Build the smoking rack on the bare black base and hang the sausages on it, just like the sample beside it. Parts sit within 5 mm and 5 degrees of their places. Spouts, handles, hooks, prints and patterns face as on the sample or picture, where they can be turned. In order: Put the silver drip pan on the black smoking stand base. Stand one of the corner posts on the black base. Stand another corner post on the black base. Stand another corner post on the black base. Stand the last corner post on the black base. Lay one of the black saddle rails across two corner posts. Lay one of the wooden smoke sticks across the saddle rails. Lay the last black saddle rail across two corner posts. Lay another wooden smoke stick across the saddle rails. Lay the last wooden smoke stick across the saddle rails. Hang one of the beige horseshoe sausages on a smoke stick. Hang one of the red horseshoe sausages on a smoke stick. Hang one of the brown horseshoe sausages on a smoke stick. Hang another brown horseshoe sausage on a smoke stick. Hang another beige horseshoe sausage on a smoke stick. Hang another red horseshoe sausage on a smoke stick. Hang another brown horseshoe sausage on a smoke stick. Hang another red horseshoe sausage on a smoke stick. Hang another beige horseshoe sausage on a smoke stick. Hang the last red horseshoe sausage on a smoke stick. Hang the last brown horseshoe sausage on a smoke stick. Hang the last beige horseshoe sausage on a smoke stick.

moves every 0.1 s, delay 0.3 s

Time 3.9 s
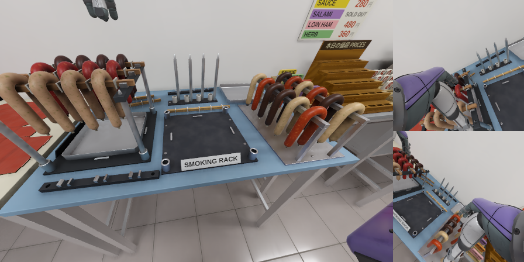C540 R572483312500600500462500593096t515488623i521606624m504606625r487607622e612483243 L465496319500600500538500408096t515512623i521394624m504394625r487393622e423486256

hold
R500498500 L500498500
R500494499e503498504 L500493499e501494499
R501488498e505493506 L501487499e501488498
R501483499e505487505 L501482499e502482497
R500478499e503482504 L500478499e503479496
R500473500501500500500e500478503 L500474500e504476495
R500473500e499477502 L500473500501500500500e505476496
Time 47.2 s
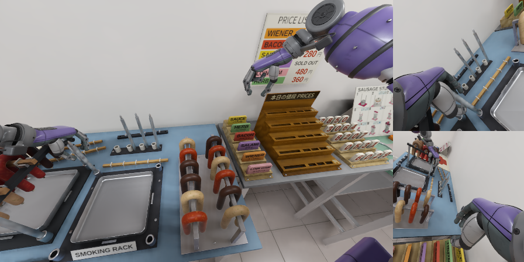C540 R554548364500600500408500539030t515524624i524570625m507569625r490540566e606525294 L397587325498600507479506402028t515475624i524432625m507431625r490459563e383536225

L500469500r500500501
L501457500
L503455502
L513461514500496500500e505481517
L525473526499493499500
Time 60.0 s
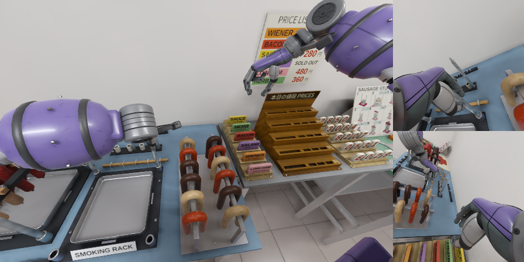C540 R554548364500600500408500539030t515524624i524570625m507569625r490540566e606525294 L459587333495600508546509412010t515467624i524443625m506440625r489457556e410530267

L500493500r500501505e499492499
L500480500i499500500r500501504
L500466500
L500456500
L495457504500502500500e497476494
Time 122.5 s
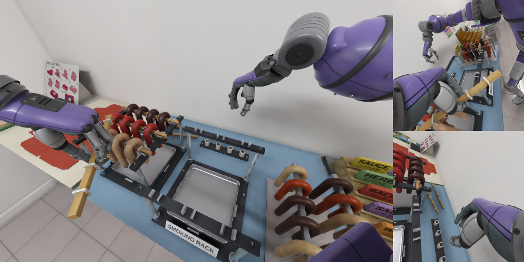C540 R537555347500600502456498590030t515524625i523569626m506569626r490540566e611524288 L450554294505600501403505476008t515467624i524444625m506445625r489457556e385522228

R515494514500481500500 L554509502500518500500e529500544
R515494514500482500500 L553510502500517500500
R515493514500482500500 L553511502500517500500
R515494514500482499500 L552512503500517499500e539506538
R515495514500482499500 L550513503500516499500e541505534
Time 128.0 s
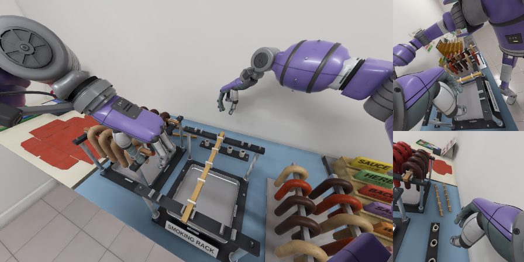C540 R530573373496599485438510578030t515524625i523569626m506569626r490540566e595523305 L473556294501600502400501503030t515476625i524431625m506431625r490460566e395520249

R475529512496517503500 L447495497499482500500e486501459
R475530511496517503500 L448496497499483501500
R474530511496518503500 L447495498500482501500
R476530511497518503500 L449496498500483500500
R476530511497517504500 L448496497500483500500
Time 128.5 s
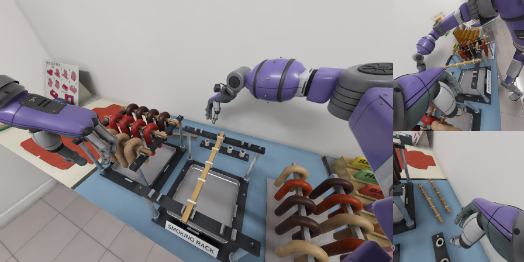C540 R516589379486597479465515593030t515524625i523569626m506569626r490540566e582526312 L445553292501600501404501471030t515476625i524431625m506431625r490460566e384521226

R475530511497517504500e469514508 L448495497499483501500
R476530510498516504500e468514507 L447495497499483501500
R482526508499513503500e475514504 L447495498500482501500
R489521505499508502500e482511502 L448496498500482500500
R495512502500504501500e491507501 L448496497499482500500
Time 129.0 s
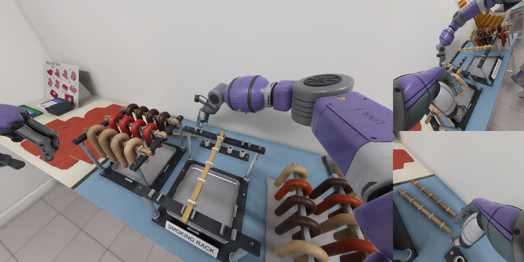C540 R502605385473594478495521598030t515524625i523569626m506569626r490540566e566534318 L416551290500600501419501442030t515476625i524431625m506431625r490460566e381524210

Re499502500 L448496497499483501500
R500500500 L447496497500483501500
L450497497500484501500
L458498498500486501500
L470500499500490500500
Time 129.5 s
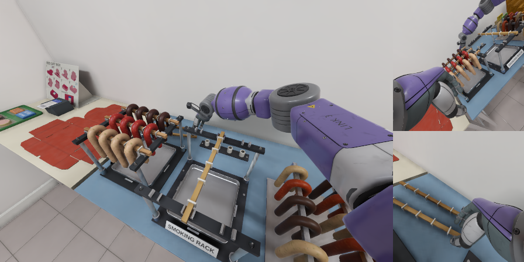C540 R496614387467592481508523597030t515524625i523569626m506569626r490540566e558539319 L388549289500600500442500419030t515476625i524431625m506431625r490460566e381524202

L484500500500494500500
hold
L500500500500500501500
L501500500
R500501500
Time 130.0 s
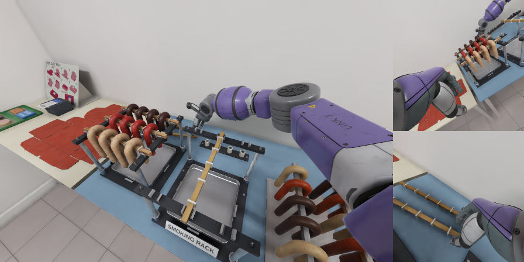C540 R496614387467592481508523597030t515524625i523569626m506569626r490540566e558539319 L368548287501600500461500408030t515476625i524431625m506431625r490460566e381524202

R501505500
R501509500
R500512500499500500500
R500513500
R500513501
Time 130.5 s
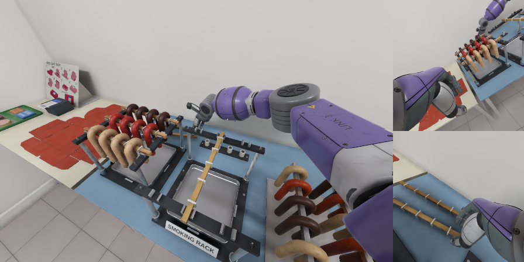C540 R496615387467592481508523597030t515524625i523569626m506569626r490540566e558539319 L368548287500600500462500408030t515476625i524431625m506431625r490460566e381524202

R501512501
R500507500
hold
R500502499500500500500t500500499m500502500
hold
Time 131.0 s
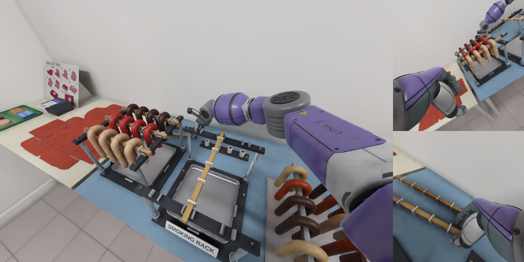C540 R497621387467592480508524597030t515524625i523569626m506569626r490540566e556544319 L368548287500600500461500408030t515476625i524431625m506431625r490460566e381524202

Rt500505500i500496500m500498501
R500502499i500494500m500497501
Ri500494500m500497501
Rt500505500i500494500m500496501
R500502499t500506500i500494500m500496501
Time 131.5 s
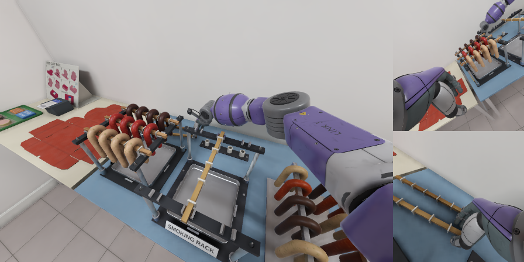C540 R496622388467592481508523597028t515525624i523568626m506568625r490540566e556544319 L368548287500600500461500408030t515476625i524431625m506431625r490460566e381524202

Ri500494499m500496500
Rt500506500i500493500m500495500
Rt499501499i500499499m500495500
Rm500495500
Rt500508498i499496499m500500499
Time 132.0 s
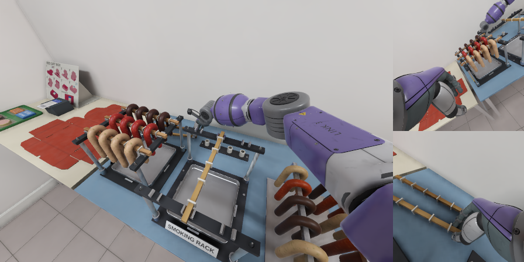C540 R496622387467592481508523597011t516533625i524559626m506560625r490540566e556544319 L368548287500600500461500408030t515476625i524431625m506431625r490460566e381524202

Rt501514497i499494499m500499499r500501498
Rt501517495i499492498m500498498r500500497
Rt501515495m500496498r500500497
R500502500r500500497
Rt502513496m499495498r500500497
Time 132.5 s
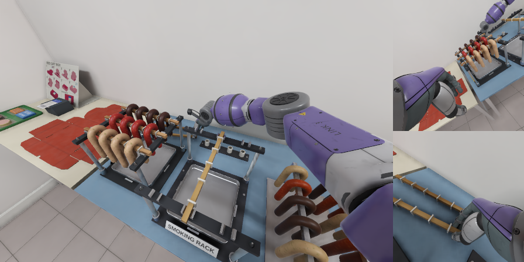C540 R496622387467592480508523597009t515534625i524557626m506558625r490540565e556544319 L368548287500600500461500408030t515476625i524431625m506431625r490460566e381524202

R500502500
R501502500r500501497
R505502499
R511502498
R516501498r500501498
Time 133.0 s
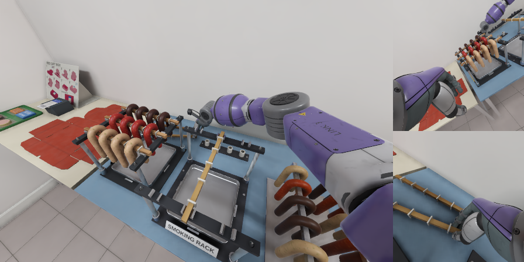C540 R496622387467592481508523597008t515535625i524557626m506558625r490540561e556544319 L368548287500600500461500408030t515476625i524431625m506431625r490460566e381524202

R519501497
R522502496
R526502496i498492497r500501499e521494496
R531501495
R536501495
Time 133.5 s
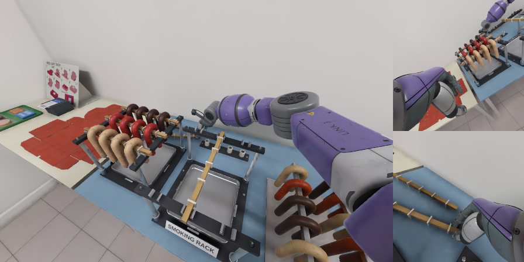C540 R502622387467592481508523597008t515534625i524556626m506558625r490542557e561543318 L368548287500600500461500408030t515476625i524431625m506431625r490460566e381524202

R539501494
R540501493
R541501493
R541501493
R542501493e526496487
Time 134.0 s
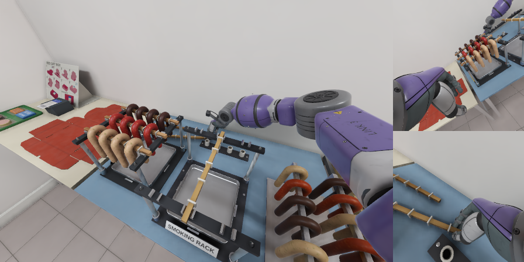C540 R518622384466592481508523597008t515534625i524556626m506558625r490543556e575541315 L368548287500600500461500408030t515476625i524431625m506431625r490460566e381524202

R541501493e523496488
R541501493
R540501493
R536501494
R529501495
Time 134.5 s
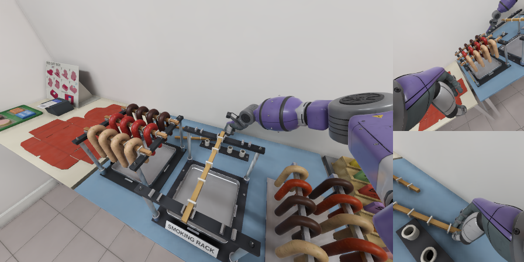C540 R540622381466592481508523597008t515534625i524556626m506558625r490543556e589539308 L368548287500600500461500408030t515476625i524431625m506431625r490460566e381524202

R517501498
hold
R501501500
hold
Rt501510497i499493497m500498499
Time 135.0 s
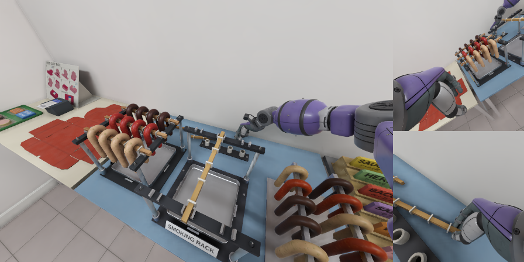C540 R556622378466592481508523597008t516534625i524557626m506558625r490543556e598539302 L368548287500600500461500408030t515476625i524431625m506431625r490460566e381524202

Rt500503499i499498499m500499500
Rt500499500i500501500m500501500
Rt500499500i500502500
Rt500499500i500502500m500503500
Rt500498499i500503500m500503500
R500500500t500495500i500507500m500507501r500499501
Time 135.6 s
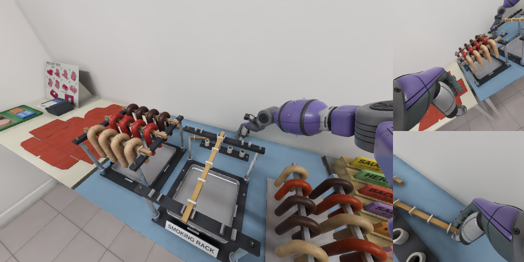C540 R556622378467592481508523597010t516532625i524557626m506558625r490543556e598539302 L368548287500600500461500408030t515476625i524431625m506431625r490460566e381524202

Rt500493499i500510500m500513501r500499505
Rt499495500i500507500m500514502r500497506
Rm501513502r500498507
R500499500m501511502r500499505
R499487500m501510502
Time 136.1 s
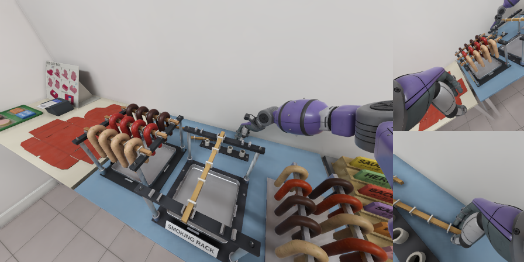C540 R556622378467592481508523597024t516526624i524567625m506565624r490542559e598539302 L368548287500600500461500408030t515476625i524431625m506431625r490460566e381524202

R495475500500500498500r500500502
R478469501502500492500m500498501
R462474502504499486500m500492500e484483514
R450484505505499483500e468485525
R448498507505499483500m500495499
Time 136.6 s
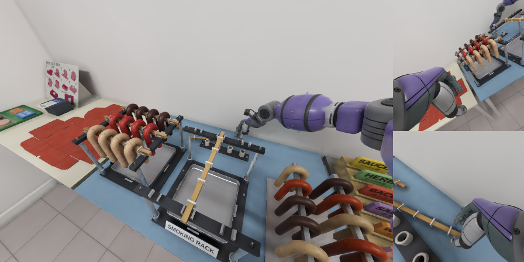C540 R554615378469593481509523597033t515525625i524568626m507577626r490540566e599537301 L368548287500600500461500408030t515476625i524431625m506431625r490460566e381524202

R458512505504499486500
R473518503503500490500
R488514501
hold
hold
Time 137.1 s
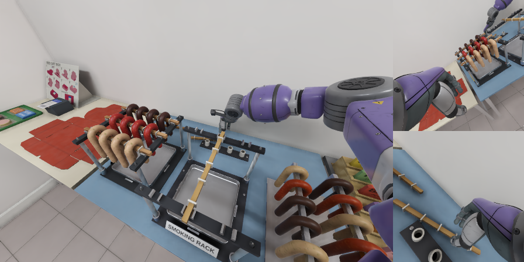C540 R532613380496599489512512599029t515525625i524568626m507569625r490540566e583532312 L368548287500600500461500408030t515476625i524431625m506431625r490460566e381524202

hold
R499505500500499500500
R500510499
R500513499500499500500
R501513500
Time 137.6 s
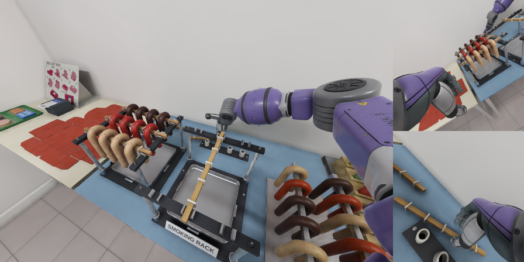C540 R530616381498599490512510599029t515525625i524568626m507569625r490540566e579534314 L368548287500600500461500408030t515476625i524431625m506431625r490460566e381524202

R500513500
R500511500
R500507500
hold
hold
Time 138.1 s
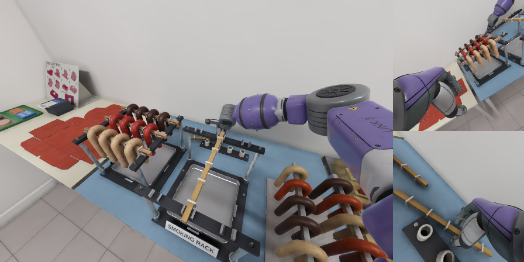C540 R530622381499599489511511599029t515525625i524568626m507569625r490540566e578537314 L368548287500600500461500408030t515476625i524431625m506431625r490460566e381524202

Rt500505500i500495500m500495500
hold
Rt500505500i500495500m500495500
Rt500505500i500495500m500495500
Rt500505500i500495500m500495500
Rt500505500i500495500m500495500
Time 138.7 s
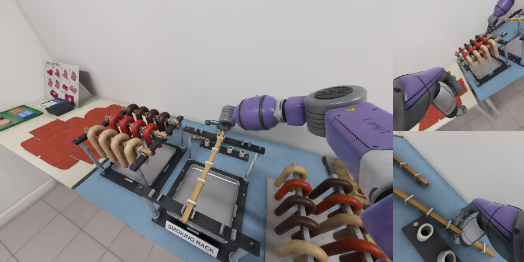C540 R530623381498599490511510599020t515529625i524563625m507564625r490540566e577538314 L368548287500600500461500408030t515476625i524431625m506431625r490460566e381524202

Rt500505500i500495500m500495500
Rt500501500i499500500m500495500
Rt500504498i499498499m500499499
Rt501509497i499497498m499498498r500500498
Rt501512496i500496498m499498498r500500497
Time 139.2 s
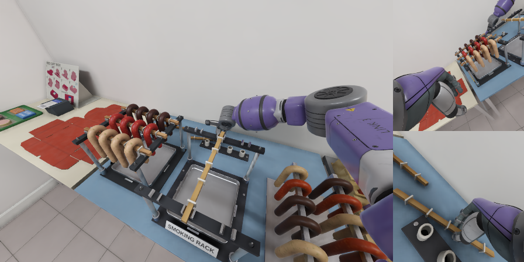C540 R530623381499599490511510599009t515533625i524558626m507558626r490540566e577538314 L368548287500600500461500408030t515476625i524431625m506431625r490460566e381524202

Rt501510497r500500497
R500492500m500496498r500500497
R500476500r500500497e504486500
R500460500i499495499r500500497
R499449499500499500500
